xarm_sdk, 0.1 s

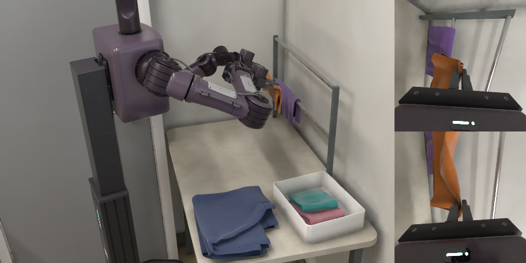R 613 -9 350, 89 -4 -45, 45 -2 89, 9. L 669 183 350, 89 -5 -46, 46 -2 89, 6. Base. Camera -343 -1450 1081, 34 81 -47, 91 -42 -7
right.set_servo_cartesian([613.4, -9.0, 349.6, 117.0, 0.0, 87.3])
right.set_gripper_position(69)
left.set_servo_cartesian([668.5, 183.1, 350.0, 117.1, 0.3, 87.2])
left.set_gripper_position(43)
base.move(0.0, 0.0, 0.0)

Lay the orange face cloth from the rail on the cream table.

right.set_servo_cartesian([606.3, -38.0, 322.9, 117.8, 0.0, 86.6])
right.set_gripper_position(60)
left.set_servo_cartesian([660.5, 154.3, 323.5, 117.8, 0.3, 86.4])
left.set_gripper_position(47)
base.move(-0.2, 0.0, 0.0)
